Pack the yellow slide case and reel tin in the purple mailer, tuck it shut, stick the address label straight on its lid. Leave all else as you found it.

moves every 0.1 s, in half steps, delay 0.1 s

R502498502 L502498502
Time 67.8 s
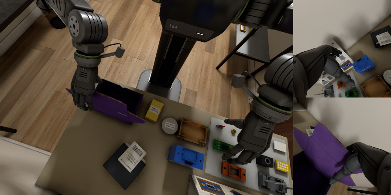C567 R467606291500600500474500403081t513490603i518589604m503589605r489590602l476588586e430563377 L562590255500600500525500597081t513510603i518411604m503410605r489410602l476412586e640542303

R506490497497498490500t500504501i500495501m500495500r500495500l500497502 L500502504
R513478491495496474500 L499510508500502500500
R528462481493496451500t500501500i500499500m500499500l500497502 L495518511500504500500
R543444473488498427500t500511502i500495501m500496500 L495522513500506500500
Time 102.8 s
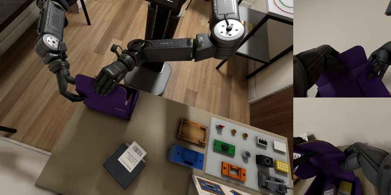C567 R454620297583549472468500405002t512534603i518547605m504548604r489549602l477549592e421597406 L468604296442551436518584551000t513467604i517455604m504458605r489459603l477448592e570578332

L505516508465500514500l500502499e493562509
L504512502481500510500m500507496e501552508
L502504498500500502500t502482492i499508497m500505497r500503498e504526504
L494490499522500496500t500494498i499503499m500502499r500501499l500500501
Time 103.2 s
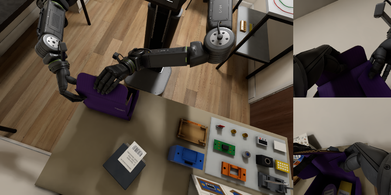C567 R454620297583548472468500405002t513534603i518548605m504549604r489549602l477549592e421598406 L469606297439533428512594533000t513467604i519455605m503458605r490459603l477450591e569586333

L488480503533500490500t500501500i499500500m501500500r501500500l500499500
L489476505535500490500t500501500i500499500m500499500r500499500l500498500
L493478507529500491500t501498500m501500500r501500500l500499500
L501484512519500494500t501499500m500499500r500499500l500499500
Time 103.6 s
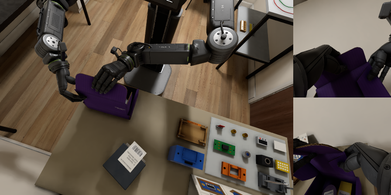C567 R454620297583548472468500405002t512534603i518547605m504549604r489550602l477549592e421598406 L467604298441546434516587547002t512470604i518454605m503457605r490459603l477449591e570584332

L510490519t501501499i500498499m500498499r500497500l500497500
L513504529t501508499i500491499m500491500r500491500l500492500e506498499
L516520536t500503500i499496500m500493499r500492499l500498500e504510502
Ri499491496m500493496l500498500 L514534539t500507501i499492500m501488499r500483500l500494500e502516502
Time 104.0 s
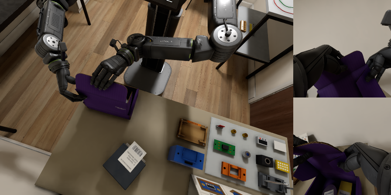C567 R454620297583548472468500405002t512533603i518547605m504548604r489550602l477549592e421598406 L468602301442553438518582554007t513471604i519449605m503452606r490454603l476445591e571582332

L514542535i498494500m501491498r500488498e502528504
Rm500494497 L513548529t500510501i498490499m501488498r501485497l501490500e503540506
Ri499493497 L511550523t500505500i499497499m500495498r501494497l500496500e507554509
Rt502520491l501497499 L507554513t500508500i499494499m500494498r501492497l499492500e507564513
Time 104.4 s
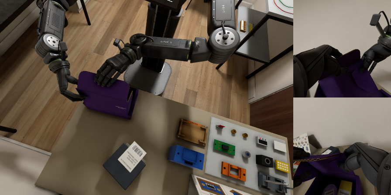C567 R454620297583548472468500405002t512532603i518546604m504548604r489550602l476550592e421598406 L470608307442553438518582554029t513478605i517436605m504436605r490437602l476438592e572586332

L505550508502500498500r500496499l501496500e508560515
R500500502496502502500 L505524508511498495500t500506500i499494499m500496499r500496499l500493500
R503500508492500503500l500497499 L507492511523496489500t500506500i500495500m499498500r499496500l501492499
R506502515487500505500i500492496m500494496 L508470519531496487500r499497500l501495500
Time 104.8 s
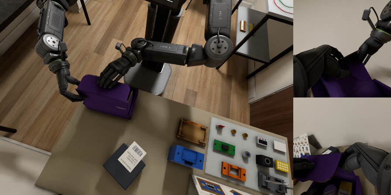C567 R454620297583548472468499405002t512533603i517547604m504548604r489550602l477550592e421598406 L471616309443555439519581555045t513485605i517429604m504427603r490427599l477429591e573595334

R508504521481500506500 L511462527533496486500t500505500i501499501m499500501r499497501l501498500
R511506529471502509500 L514462535531496487500i501502501m499502501l500501501
R514510535465502512500 L516464538531496485500t500504500i501500501m499501501r500502502
R516514538459500514500 L520476534531498485500t500503500m500502501r500504502e503462492
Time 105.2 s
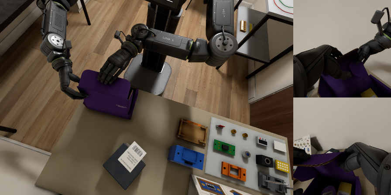C567 R455620300581548466468486406002t512534603i517547604m503549604r489550602l476549592e419601411 L472610313449570450523567570053t513491605i517426605m503425604r490423600l478424591e574590333

R516518540457500515500 L523488530531498485500t500504500i500498500m500500501r500502502l499499500e507456491
R518522540455500515500t502516493i500489496m501492496r501497499l501497499 L523496526531498485500i500501500e499432492
R518524538455500515500e532568531 L519502528531498485500t500503500i500499500m500498500r500498500l499497499e495426492
R516528536455500515500e573604538 L513514527531498485500e490434497
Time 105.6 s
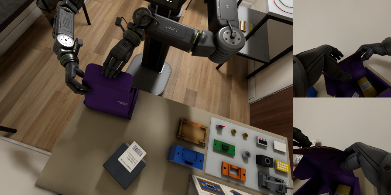C567 R457622306577544454471460413001t512535602i518549605m503549604r489550602l476549592e422614420 L476608320457583464528550582057t513495605i518425605m503426605r490425602l477424591e574582332

R514530533457500515500e592610530 L511526525532498482500t500502500e488452499
R511534531461502512500t500516493i498487495m500491496l501499500e601604525 L508536521532498482500e486464502
R509532525467502510500e584570515 L508538517531498485500e488470501
R505524513479502506500 L505528510521498490500e494478501
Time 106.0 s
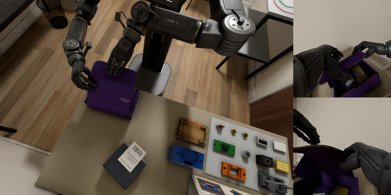C567 R459626312573537443476436427001t514535602i519549605m504549604r490550602l476548591e434631426 L478613325466592480531531590060t513497605i518425605m503424605r490424602l477422591e572572331

L502516504
hold
hold
hold
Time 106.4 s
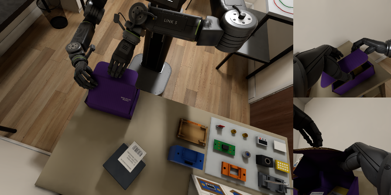C567 R459628314572533439478428434002t513534603i517548605m504549604r490550602l476549592e441636427 L479616326471595489531521593060t513497605i518424605m503424605r490424602l477422591e571569331

hold
hold
L502500498
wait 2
L502500498
Rt499517492i500489495m500491495r500498499l502498499
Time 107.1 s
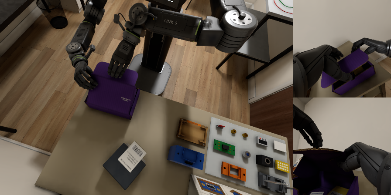C567 R459628313572533439478428434002t513534603i517548605m504549604r490550602l476549592e441636427 L479616326471595488531521593060t513497605i518424605m503424605r490424602l477422591e571569331

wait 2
R500504500i499489496l501500500 L497490494500496500500e488480503
L493480487500492500500e486464504
L487478469500492500500e485454506
L485486455e489462505
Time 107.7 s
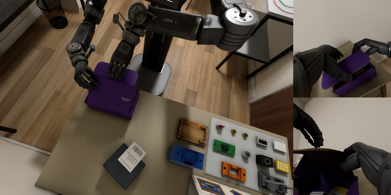C567 R459628313572534439478428434001t513534603i519548605m503549604r490550602l477549592e441636427 L478615325471595488529521593060t513497605i518424605m503424605r490424602l477422591e570567332

L487500455e489476505
L490512463
L496524478
L499528490
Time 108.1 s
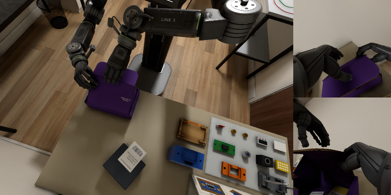C567 R459628314572533439478428434001t513534603i519548605m503549604r490550602l477549592e441636428 L476615317471595488527521594060t513497605i518424605m503424605r490424602l477422591e568562333

L502532498
L502534502t500498500i500502500m500503500r500503500l500502501
L500536500t500497500m500501500
L500536498498500500500t500489500i500506500m500503500r500506500l500506501
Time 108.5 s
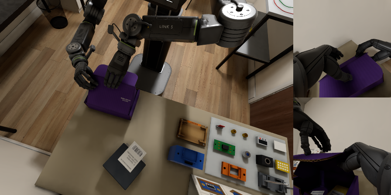C567 R459629313572534439478428434002t512534603i519547605m503549604r490550602l477550592e441636428 L476620316471595488527520594060t513497605i518425605m503424605r490424602l477423591e568565332

L499534494496500500500t500480499i500510500m500505500
L499530492490500503500t501479498i500511500m500507500r500505500l500505500
L499522490477500507500t502476496i500512499m500509499r500505500l500505500e488518501
R504500504498500500500e508502497 L499516492463500512500t502482496r500506500l500505500
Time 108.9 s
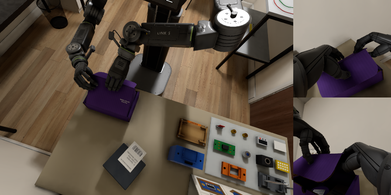C567 R459629313572534439477428434002t511533603i519547605m503548603r490550602l477550592e441636428 L475626315471595486527522594042t512486605i518434605m503430605r490430602l477429592e567569332

R505504508490500503500t502519492m501491496r500499500l500499500 L500518500459500512500t502487497i500508498m500508499r500502500l500505500
R505512513482500504500 L503522508463500512500t501494499i500504500m500504500l500504500
R508520517475500507500 L506530515467498510500t500499500i500500501m500499500r500499500l500499500
R508524517469500507500e538518494 L501534524469500511500t500501500i500498500l500497500e465524508
